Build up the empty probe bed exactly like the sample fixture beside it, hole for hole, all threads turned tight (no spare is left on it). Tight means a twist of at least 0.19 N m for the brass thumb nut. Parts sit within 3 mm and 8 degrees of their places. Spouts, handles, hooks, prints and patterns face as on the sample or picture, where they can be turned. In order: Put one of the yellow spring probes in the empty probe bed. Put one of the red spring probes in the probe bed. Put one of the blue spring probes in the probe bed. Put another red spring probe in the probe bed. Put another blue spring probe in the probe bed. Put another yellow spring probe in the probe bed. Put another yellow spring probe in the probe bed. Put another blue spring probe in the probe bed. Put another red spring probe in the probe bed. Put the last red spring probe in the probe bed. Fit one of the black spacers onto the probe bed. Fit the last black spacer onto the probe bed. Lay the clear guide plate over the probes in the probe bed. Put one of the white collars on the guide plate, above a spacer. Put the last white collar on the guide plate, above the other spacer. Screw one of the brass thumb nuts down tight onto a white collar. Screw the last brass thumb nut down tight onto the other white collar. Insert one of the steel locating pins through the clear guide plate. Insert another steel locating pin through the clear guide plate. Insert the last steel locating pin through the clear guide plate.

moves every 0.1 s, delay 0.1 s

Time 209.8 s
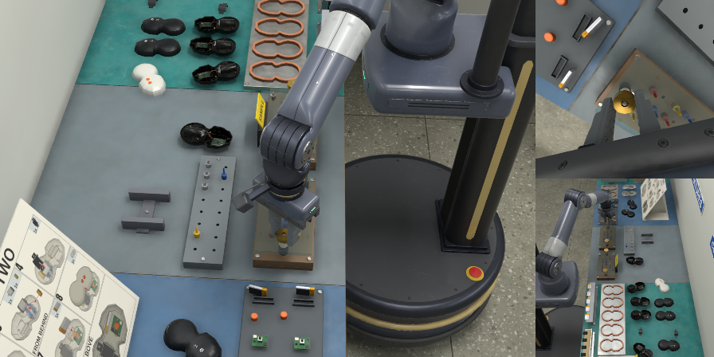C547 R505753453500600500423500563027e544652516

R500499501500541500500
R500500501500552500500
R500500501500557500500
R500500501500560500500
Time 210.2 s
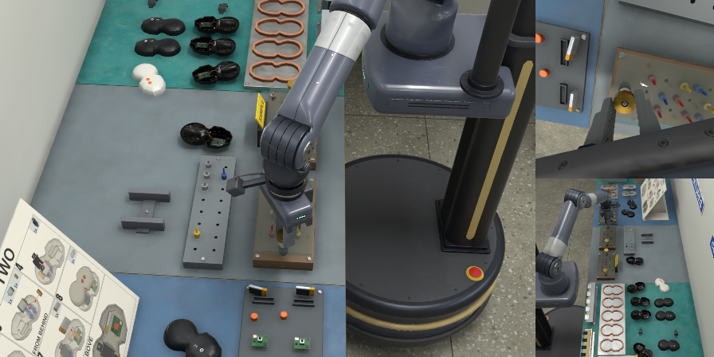C547 R505753453500600500467500594027e544652516

R500500501499559500500
R500500501499560500500
R500500501499560499500
R500500501500560500500
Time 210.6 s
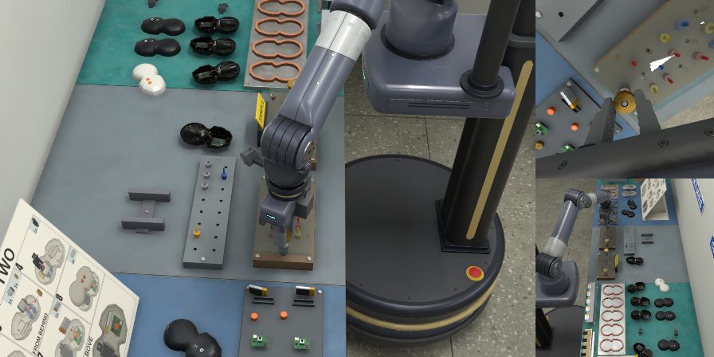C547 R505754453500600500553500585027e544652516

R500500501500561500500
R500500501500560500500
R500500501499560500500
R500500501499560500500
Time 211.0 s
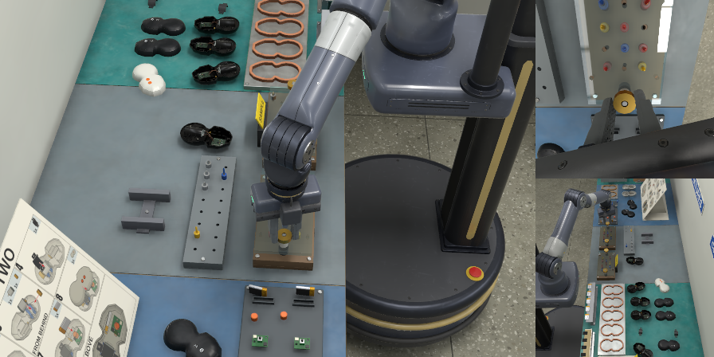C547 R505754453500600500599500512027e544652516

R500500501500560499500
R500500501500559499500
R500500501499560500500
R500500501499560500500
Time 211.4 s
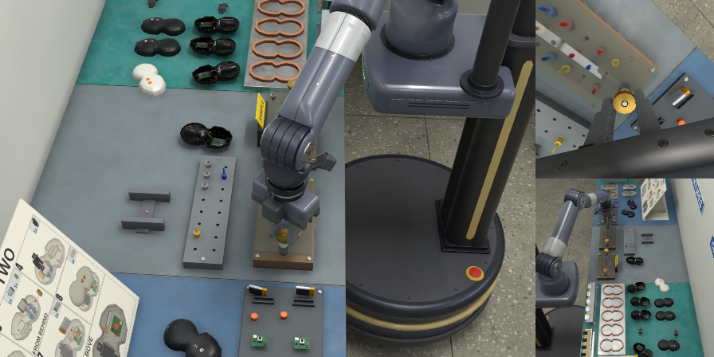C547 R505754453500600501571501430027e544652516

R500500501499560499500
R500500501499560499500
R500500501499559500500
R500500501500560500500
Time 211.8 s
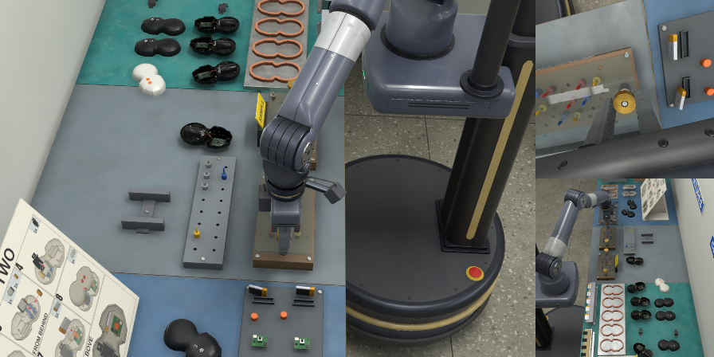C547 R505754453500600500489500401027e544652516

R500500501500561500500
R500500501499560500500
R500500501499559500500
R500500501500559500500
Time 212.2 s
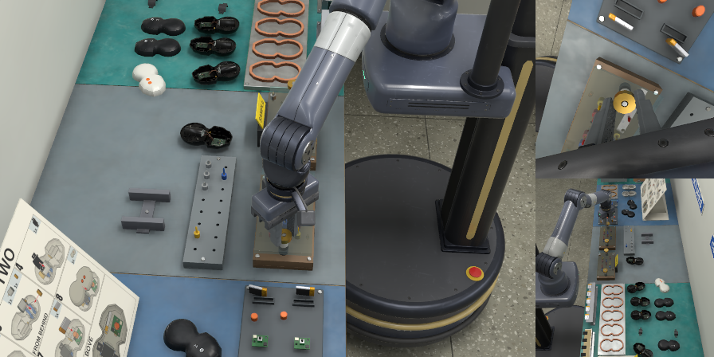C547 R505754453500600500415500447027e544652516

R500500501500554500500
R500500501500547500500
R500500501500532500500
R500500501500516500500
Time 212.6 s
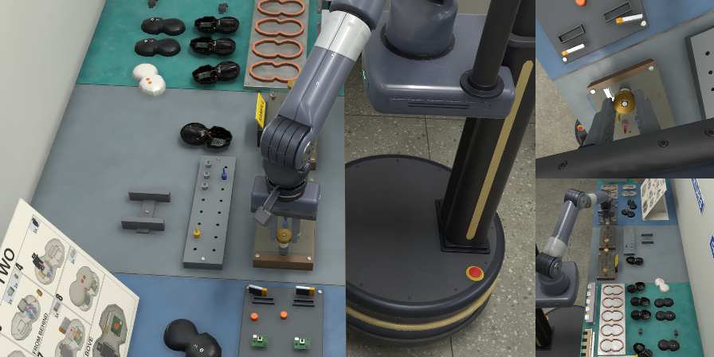C547 R505754453500600500403500524027e544652516

hold
hold
R500499501500500500510
R500499501500500500507
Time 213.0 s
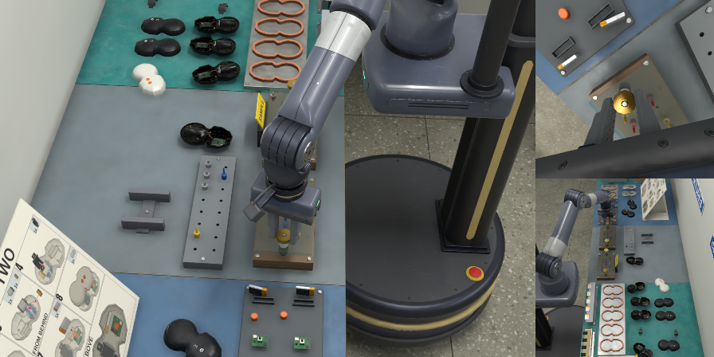C547 R505754453500600500407500537027e544652516

hold
hold
R500499501500497500500
R500500501500483500500
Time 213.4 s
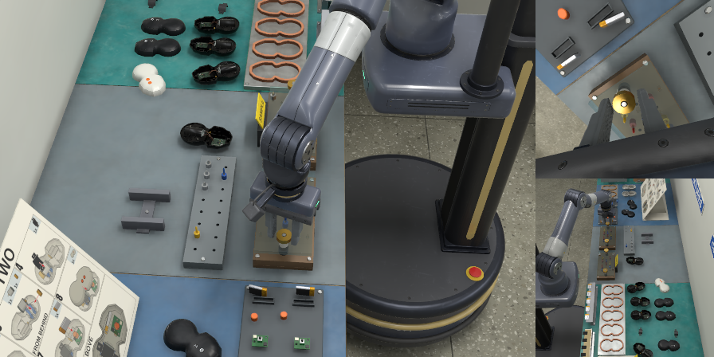C547 R505754453500600500407500537034e544652516

R501500501500467500500
R501499501500453500500
R501499500500445500500
R500499500500442500500
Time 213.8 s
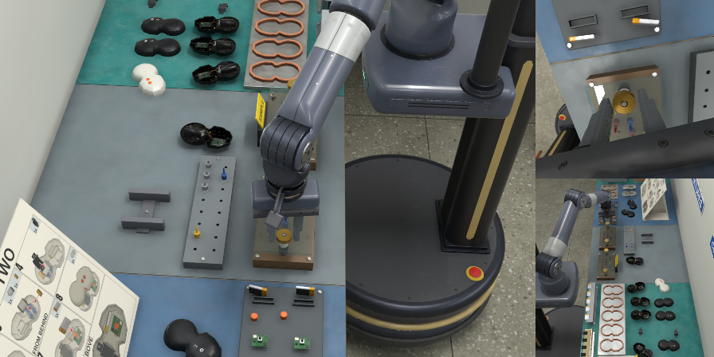C547 R505754453500600500400500493034e544652516

R500499501500440500500
R500499502500439500500
R501499501500439500500
R501499501500440500500
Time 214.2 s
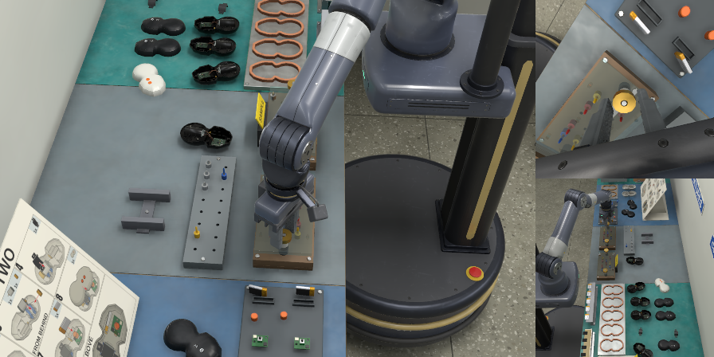C547 R505754453500600501441501419034e543652516

R501499501500440501500
R500500501500441501500
R500499501500440500500
R500499501500441500500
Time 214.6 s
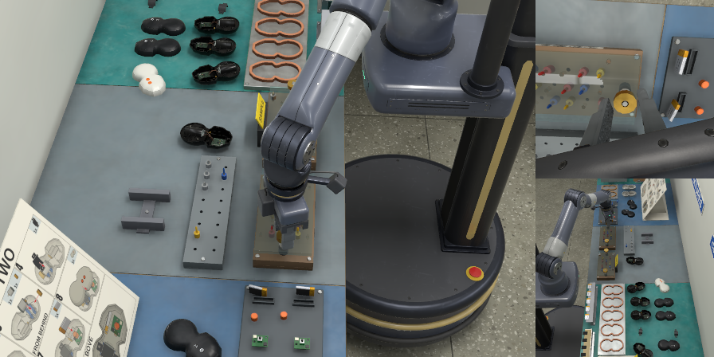C547 R505754453500600500538501408034e544652516

R501499501500441500500
R501499500500440500500
R500499500500441500500
R500500501500441501500
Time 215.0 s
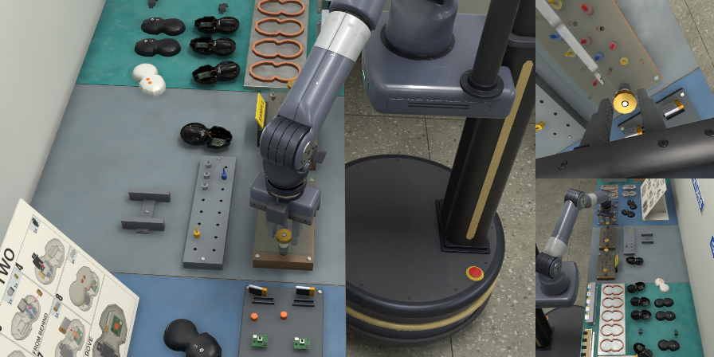C547 R505754453500600500592500462034e544652516

R501500502500439501500
R501499501500441500500
R500499500500441500500
R500499501500441501500
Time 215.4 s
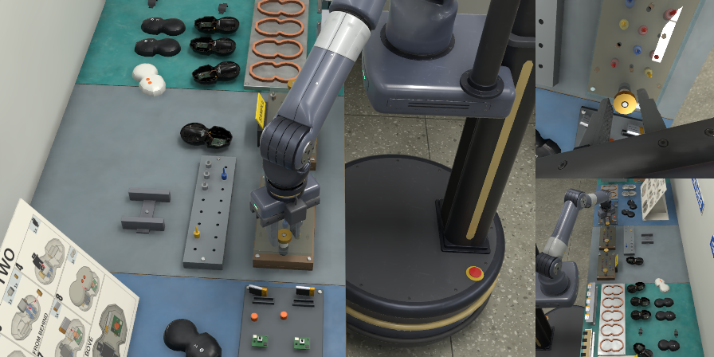C547 R505754453500600500582500558034e544652516

R501499501500441501500
R501499501500440501500
R500499501500440500500
R500499501500441500500
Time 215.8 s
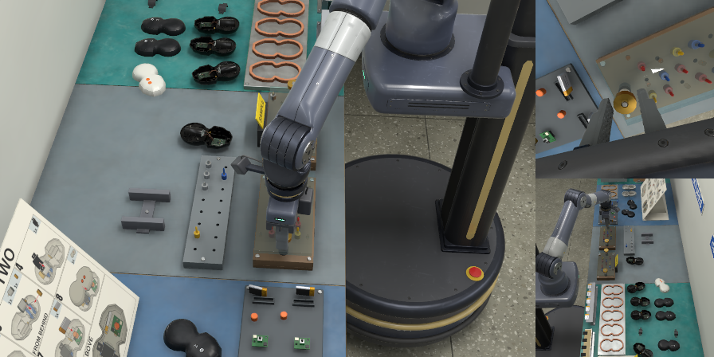C547 R505754453500600500506500600034e544652516

R500499501500441501500
R501499501500448501500
R501499501500459500466
R500499501500477500500
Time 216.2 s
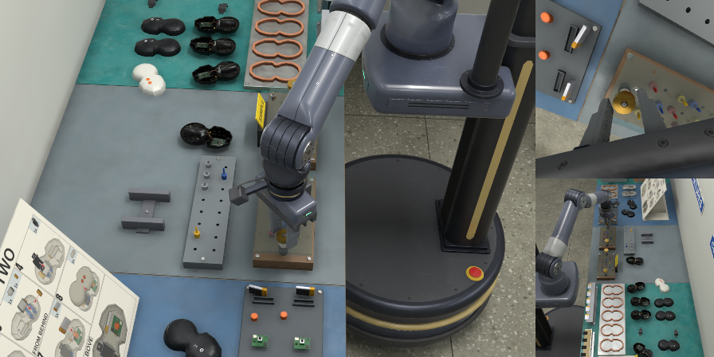C547 R505754453500600500432500574034e544652516

R500499501500492500500
hold
R500499501500503500500
R500499501500516500500
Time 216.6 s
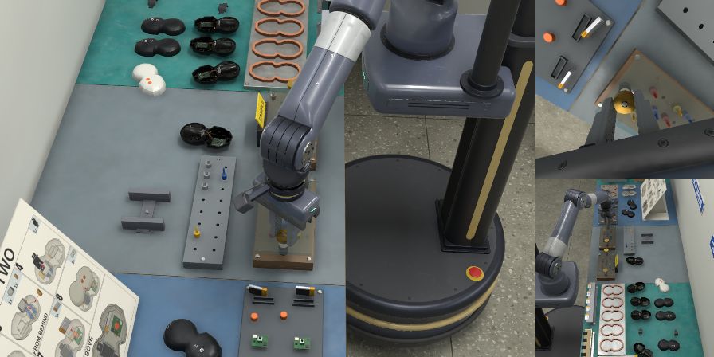C547 R505754453500600500423500564025e544652516

R500499501500532500500
R500500501500547500500
R500500501500555500500
R500500501499559500500
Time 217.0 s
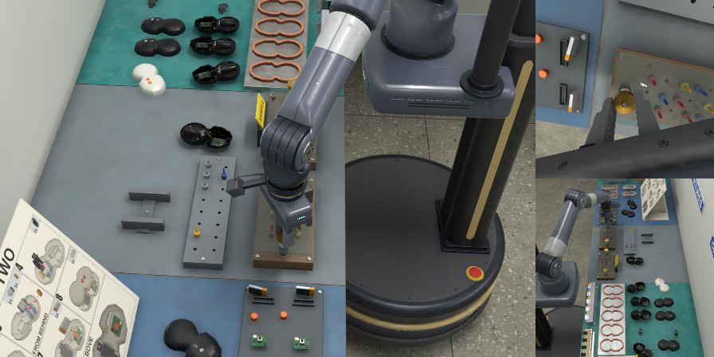C547 R505754453500600500468500595025e544652516

R500500501499559500500
R500500501500559500500
R500500501500560500500
R500500501499561500500
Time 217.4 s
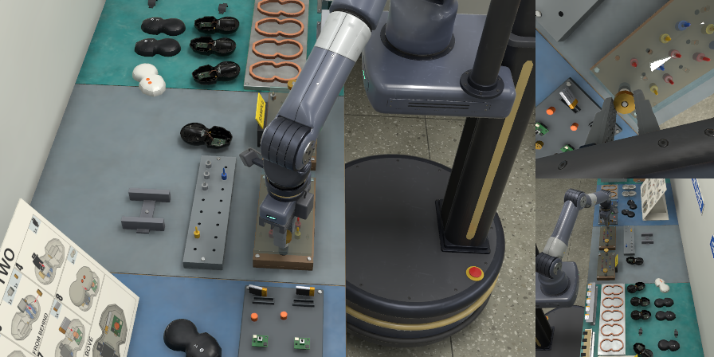C547 R505754453500600500553500585025e544652516

R500500501499560499500
R500500501500561499500
R500500501500559499500
R500500501500560500500
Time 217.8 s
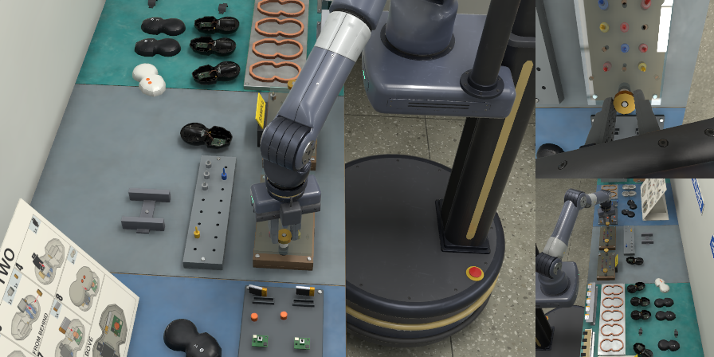C547 R505754453500600500597500523025e544652516

R500500501500560500500
R500500501500560500500
R500500501499559500500
R500500501499560500500
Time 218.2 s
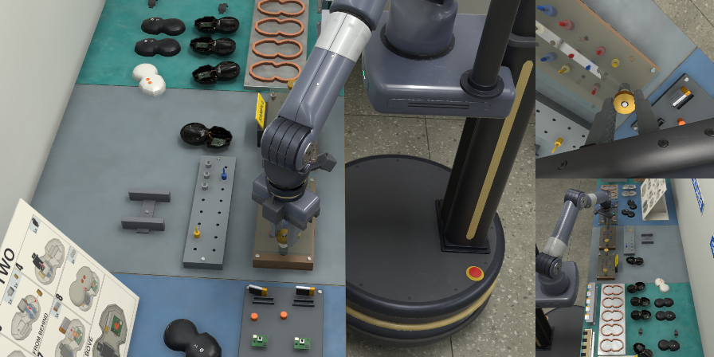C547 R505754453500600500579500438025e544652516

R500500501499559499500
R500500501499560499500
R500500501499561499500
R500500501500560500500
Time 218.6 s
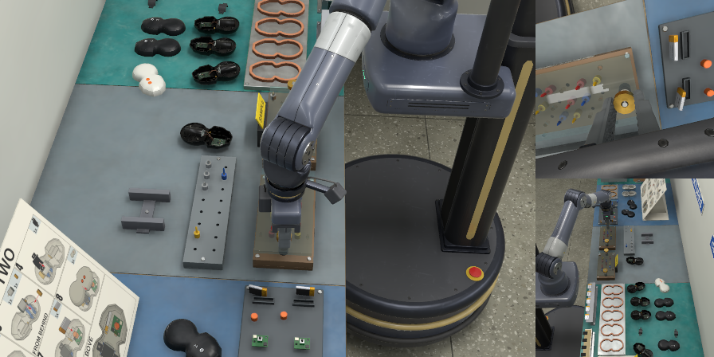C547 R505754453500600500489500401025e544652516

R500500501500560500500
R500500501500560500500
R500500501500560500500
R500500501499560500500
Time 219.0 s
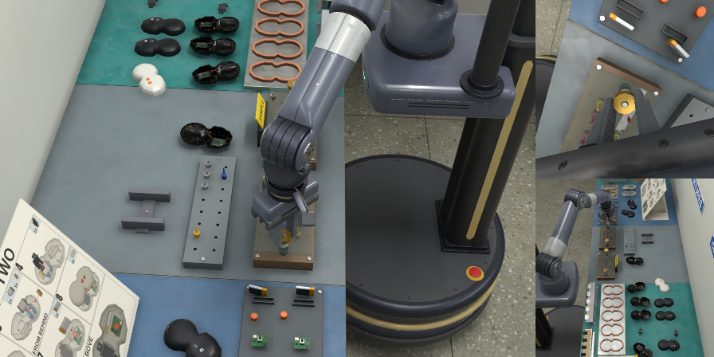C547 R505754453500600500416500446025e544652516

R500500501499559500500
R500500501500552499500
R500500501500541499500
R500499501500523500500
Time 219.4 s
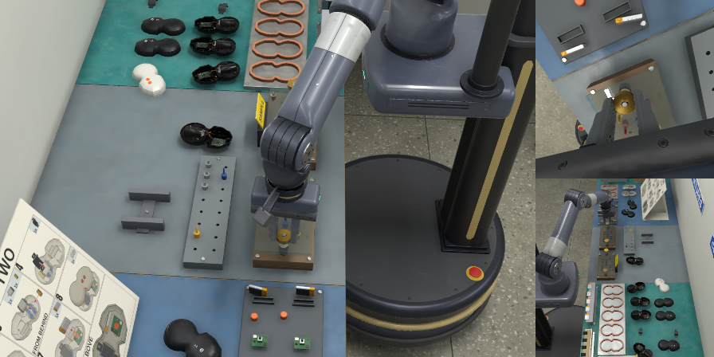C547 R505754453500600500403500524025e544652516

R500499501500508500500
hold
hold
R500499501500500500510
R500499501500500500509
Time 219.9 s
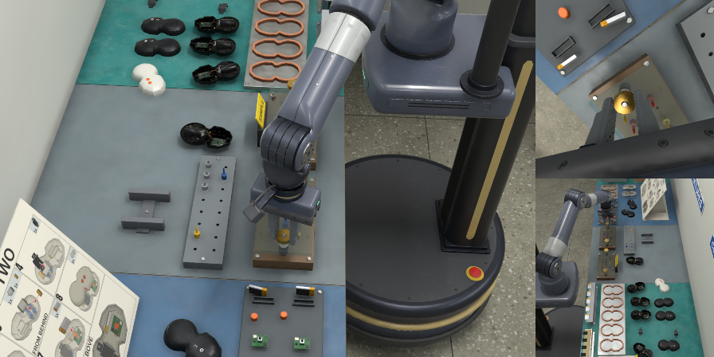C547 R505754453500600500407500537025e544652516

hold
hold
R501500501500491500500
R501500501500475500500
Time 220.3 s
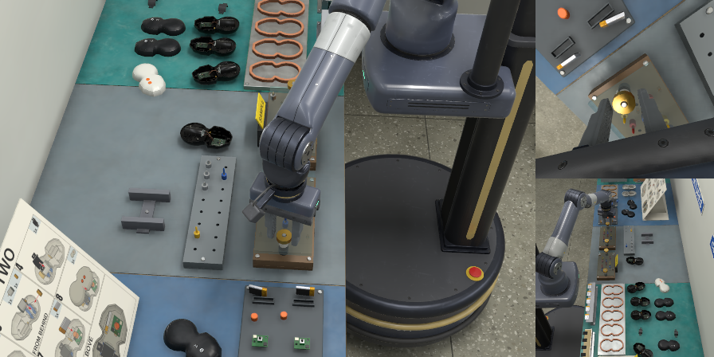C547 R505754453500600500407500537035e543652516

R500499501500460500500
R500499501500449500500
R500499501499442500500
R501499501499440500500
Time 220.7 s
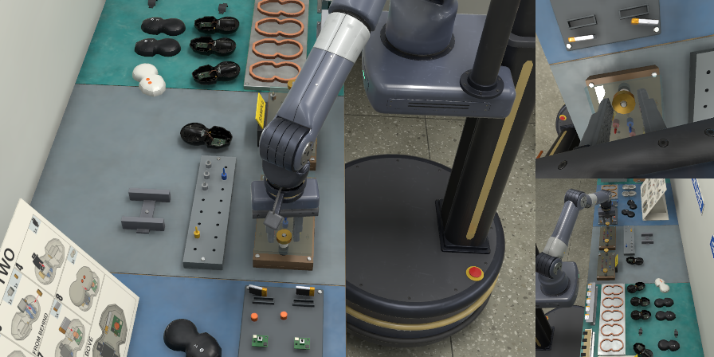C547 R505754453500600501401500483034e543653516

R501499501500441501500
R501499500500441501500
R500499500500441500500
R500499501500440500500
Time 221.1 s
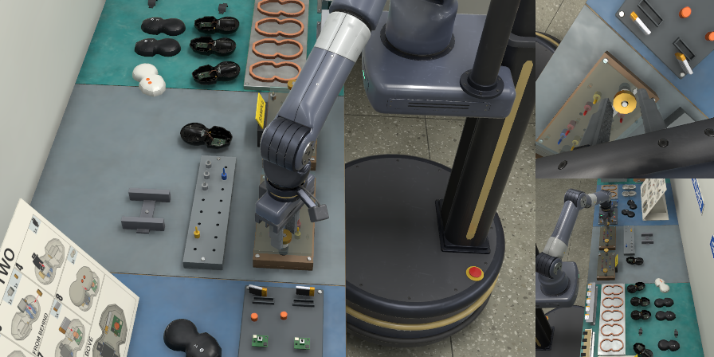C547 R505754453500600500451500413034e544652516

R500500502500441501500
R501499501500441501500
R501499501500439500500
R500499501500440500500
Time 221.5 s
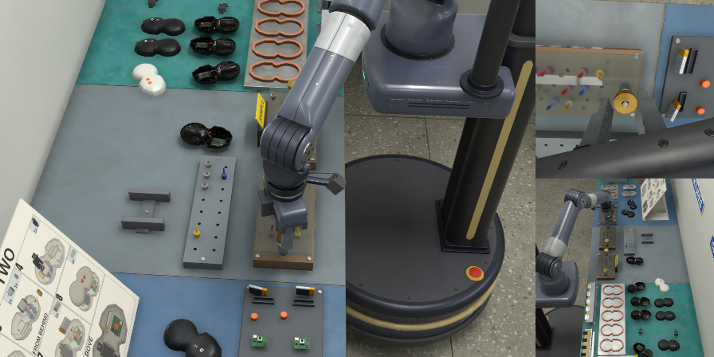C547 R505754453500600500537500407034e544652516

R500499501500441501500
R501499500500440501500
R501499501500440501500
R500500501500441500500
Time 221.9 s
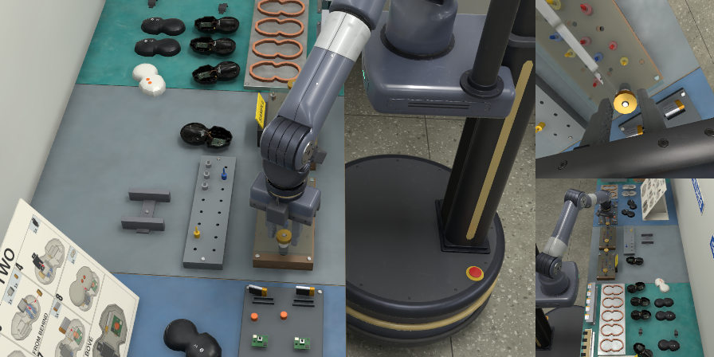C547 R505754453500600500596500472034e544652516

R500499501501441500500
R500499501500441501500
R501499501500439501500
R501499501500440501500
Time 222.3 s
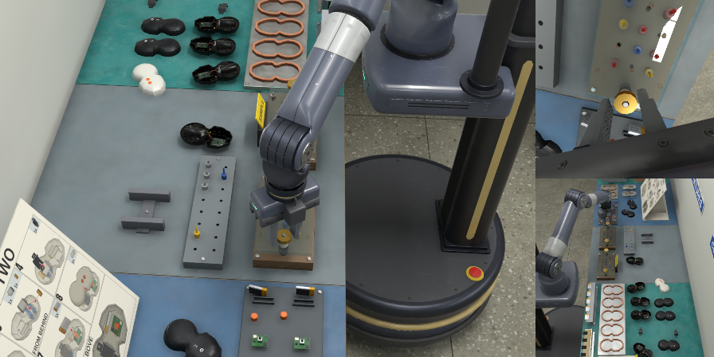C547 R505754453500600500588500547034e544652516

R500499500500441500500
R500499501500440500500
R500500501500440501500
R501499501500441501500
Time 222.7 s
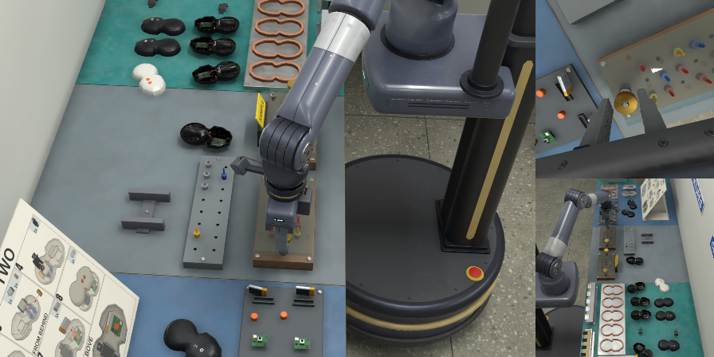C547 R505754453500600500506500600034e543652516

R501499501500445500500
R500499501500453500500
R500500501500467500466
R501499501500484500500
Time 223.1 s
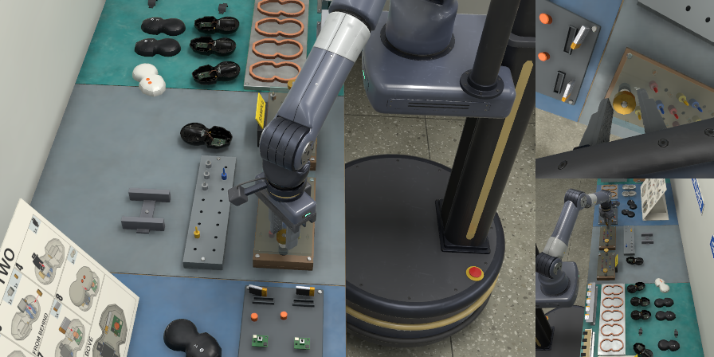C547 R505754453500600500433500574034e543652516

R501499501
hold
R500499501500510500500
R500499501500525500500
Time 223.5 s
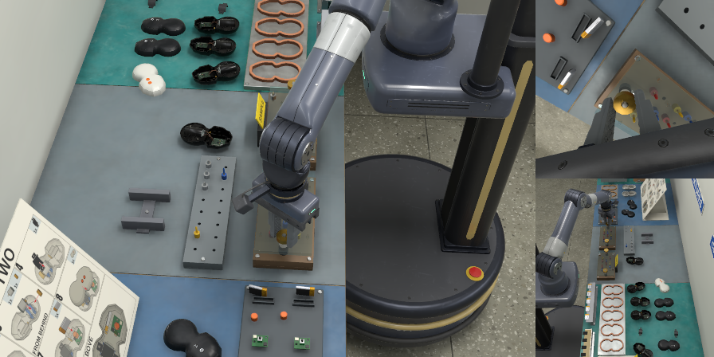C547 R505754453500600500423500564027e543652516

R500499501500540500500
R500499501500552500500
R500499501500558500500
R500499501500560500500
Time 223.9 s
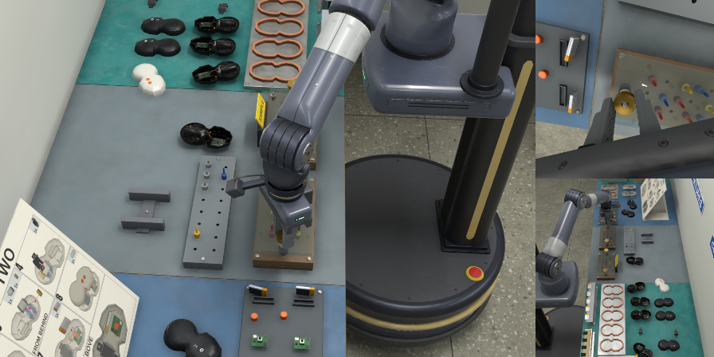C547 R505754453500600500468500595027e543652516

R500499501500559500500
R500499501500560500500
R500499501499561500500
R500499501499560500500
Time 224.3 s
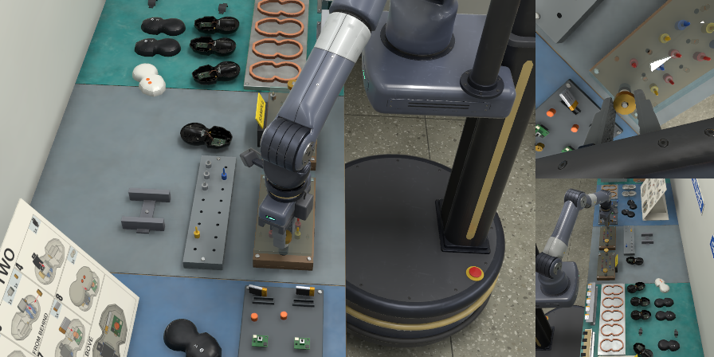C547 R505754453500600500554500584027e544652516

R500499501499559499500
R500499501499559500500
R500499500500560500500
R500499500500559500500
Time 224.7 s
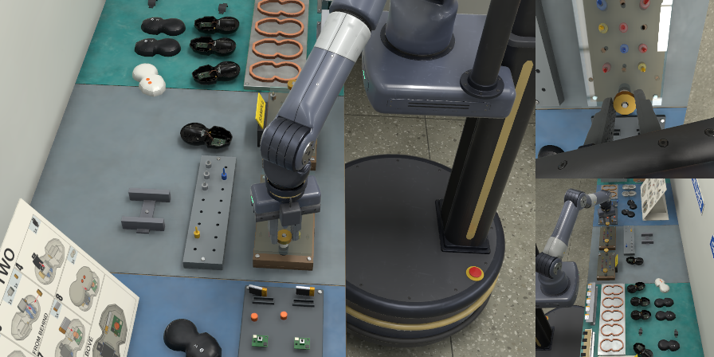C547 R505754453500600500598500521027e544652516

R500499500499560500500
R500499500499560500500
R499499501499561500500
R499499501499559499500
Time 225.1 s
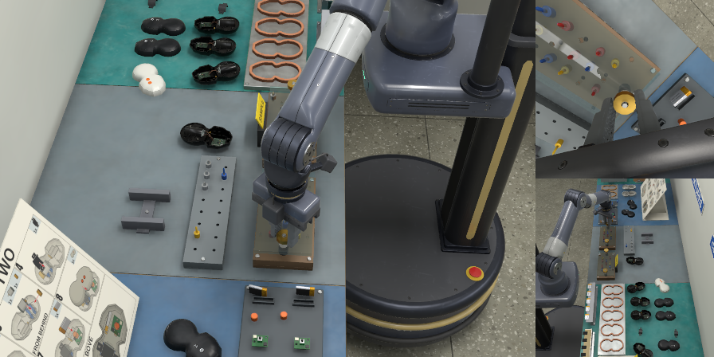C547 R505754453500600501570501429027e544653516

R499499501499560499500
R499499501499560500500
R499499501500561500500
R499499501500560500500
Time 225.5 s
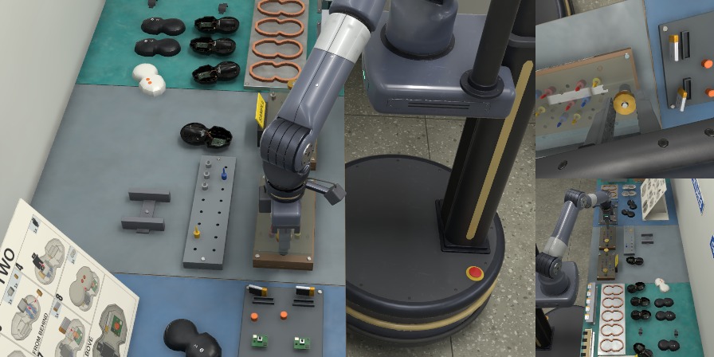C547 R505754453500600500489500401027e543653516

R499499501500560500500
R499499501500560500500
R499499501500559500500
R500499502500559500500
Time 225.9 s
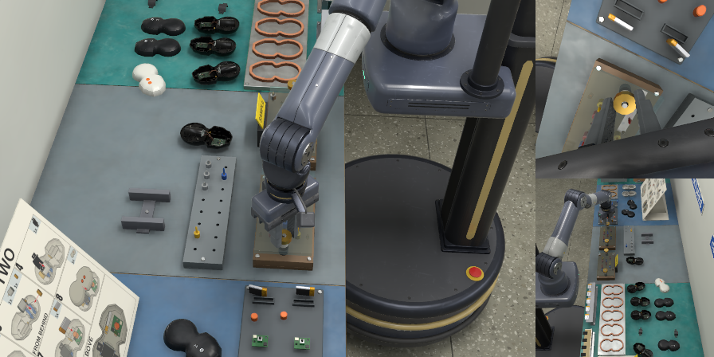C547 R505755453501600500415501447027e543653516

R500499502500556500500
R500499502500548500500
R500499502500533500500
R500499502500516500500
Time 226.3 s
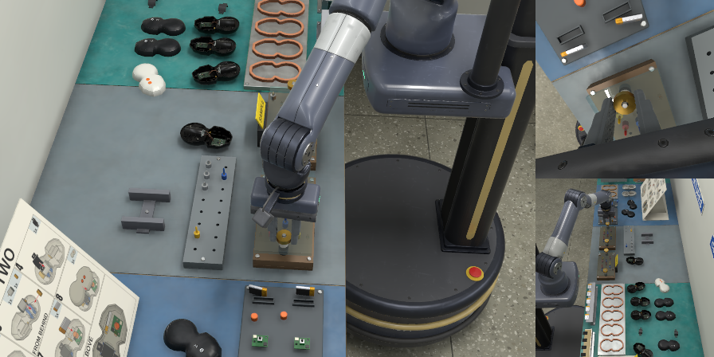C547 R505755453500600500403500524027e544653516

hold
hold
R500499502500499500510
R500499502500499500507
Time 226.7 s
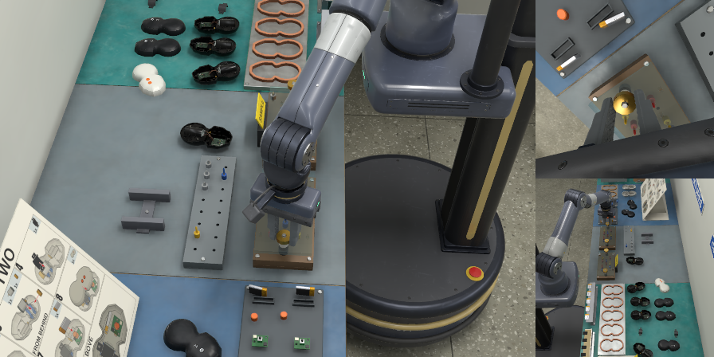C547 R505755453500600500408500538027e544653516

hold
hold
R501500500500497500500
R501499500500485500500
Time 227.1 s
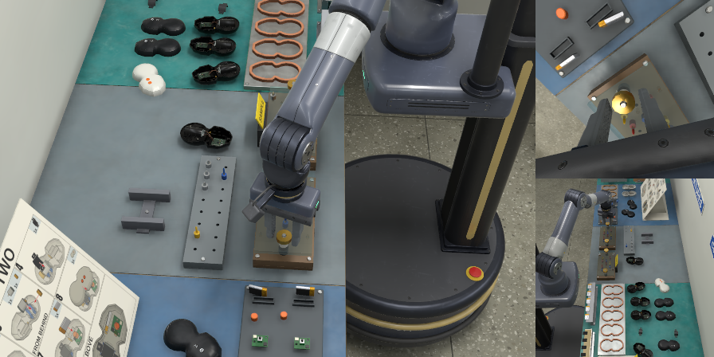C547 R505754453500600500407500538037e543652516

R501499501500470500500
R500499501500457500500
R500499501500448500500
R500499501500445500500
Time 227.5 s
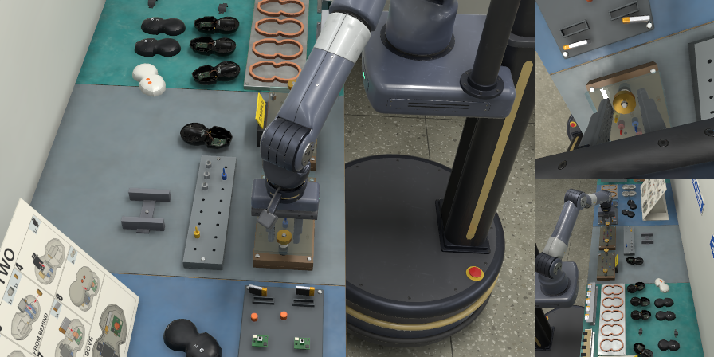C547 R505755453500600500400500498034e543653516

R501499501500444500500
R501500501500446500500
R501500501500445501500
R500499501500444501500
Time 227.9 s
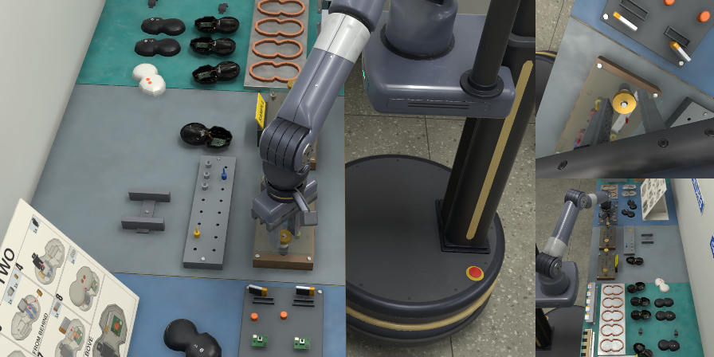C547 R505755453500600500433501425034e543653516

R500498501500444500500
R500499501500445500500
R501500501500447500500
R501499501500452500500
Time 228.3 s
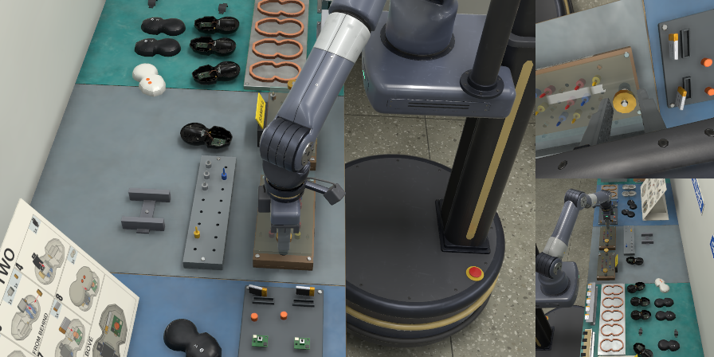C547 R505755453500600500510500401034e543653516

R500499501500462500466
R500499501500479500500
R501499501500492500500
hold
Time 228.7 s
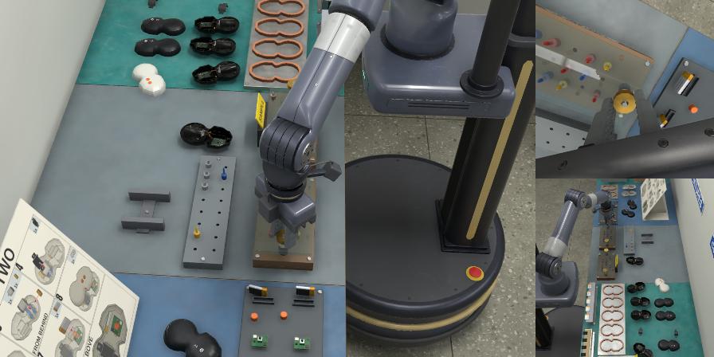C547 R505755453500600500561500421026e543653516

R500499501500503500500
R500499501500516500500
R500499501500530500500
R500499501500543500500
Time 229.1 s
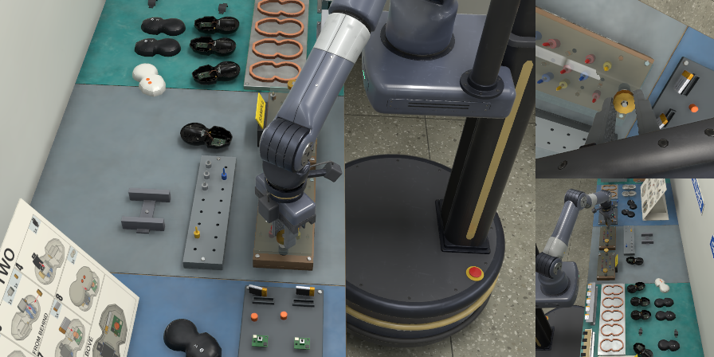C547 R505755453500600500555500416025e543653516

R500500501500551500500
R501500501500555500500
R501500501500555500500
R501500501500555500500
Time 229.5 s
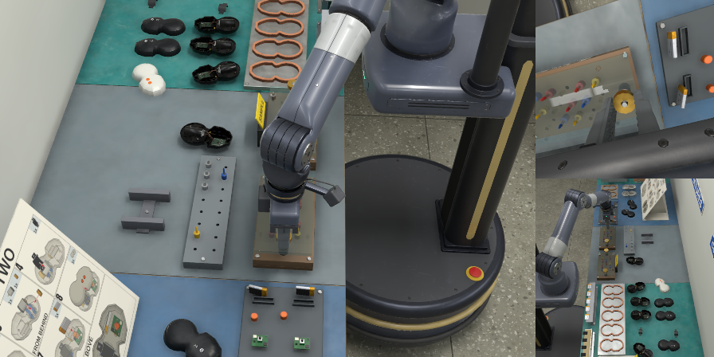C547 R505755453500600500486500401025e543653516

R500500501499554499500
R500500501499556499500
R500500501500553500500
R500500500500546500500
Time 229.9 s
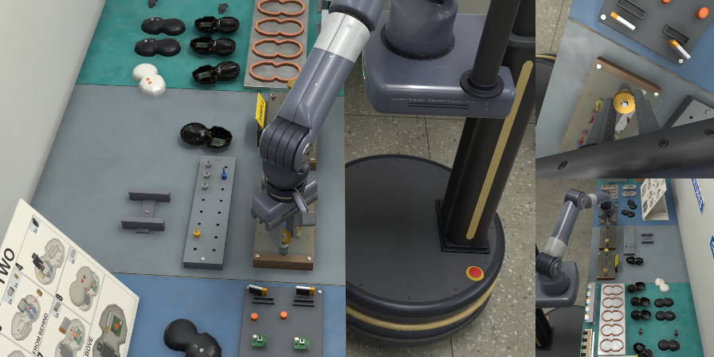C547 R505755453500600500417500444025e543653516

R500500500500538500500
R500500500499529500500
R500500501499521500500
R500500501500515500500
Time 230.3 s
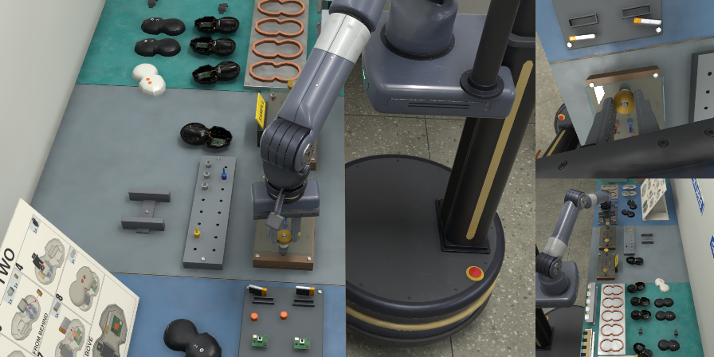C547 R505755453500600500400500496025e543653516

R500499501500510500500
R500499501500506500500
hold
hold
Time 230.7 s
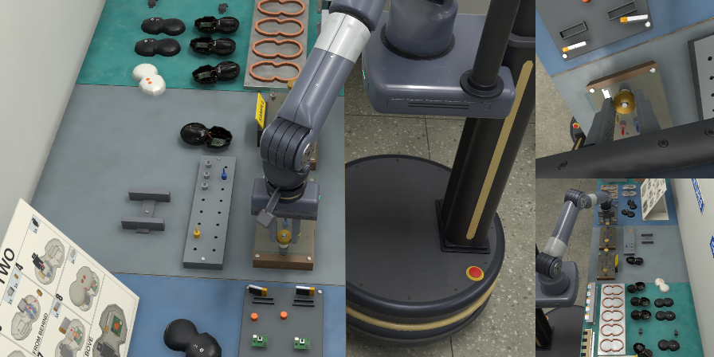C547 R505755453500600500401500511026e543653516

R500499501500501500510
R500499501500501500508
hold
hold
